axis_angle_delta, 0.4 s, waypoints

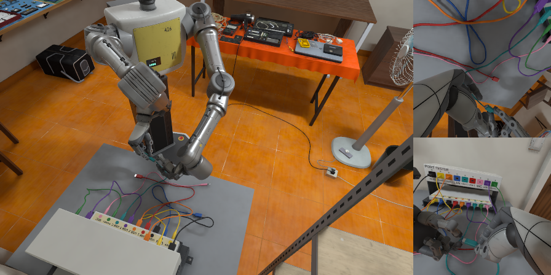R 401 -257 110, 44 4 -90, 28 -96 9, 0, tips 17 41 134, 18 58 135, 7 49 67, -11 47 60. L 446 -238 104, -95 -31 -1, -4 10 99, 16, tips 16 -28 122, 17 -74 124, 7 -47 80, -11 -44 71. Base. Camera 998 -435 923, -50 42 -76, 60 80 4

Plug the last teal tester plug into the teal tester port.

right position: 0.0 0.0 0.0; thumb: 0.1 1.3 -0.5; index: 0.2 -1.2 -0.4; middle: 0.0 0.0 0.0; ring: 0.0 0.0 0.0
left position: 3.4 2.1 1.7; rotation: -0.25 -0.82 -0.51 6.4; gripper: 1.7; thumb: 0.0 0.1 0.0; index: 0.0 0.0 0.0; middle: 0.0 0.0 0.0; ring: 0.0 0.0 -0.1
